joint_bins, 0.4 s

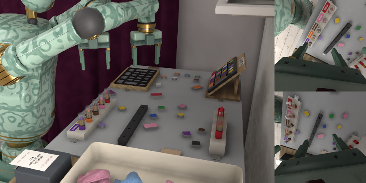R joints 133 11 -105 72 -96 111 -89, 562 -45 242, 0 0 -100, 94 35 0, 80. L joints 138 -4 -92 92 155 -104 41, 373 -97 243, 2 1 -100, 100 7 2, 80. Torso joints 209. Base. Camera 534 -1159 590, -1 92 -39, 100 1 0

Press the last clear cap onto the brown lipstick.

done
